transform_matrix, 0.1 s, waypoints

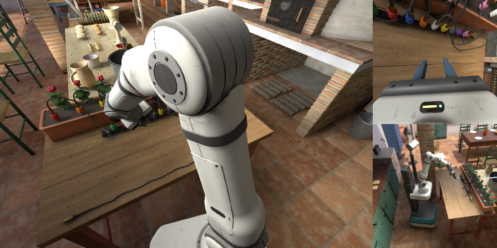R 537 168 953, 50 -30 -81, 31 -82 49, 42. Base. Camera 2 131 1446, 68 -16 -71, -23 -97 0
matrix: 0.813 0.306 0.496 0.537 0.493 -0.815 -0.304 0.168 0.311 0.491 -0.813 0.953; gripper: 0.042
base: 0.000 0.000 0.000

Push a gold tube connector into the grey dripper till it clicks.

matrix: 0.767 0.453 0.454 0.517 0.629 -0.671 -0.394 0.115 0.127 0.588 -0.799 0.953
base: 0.000 0.000 -0.001
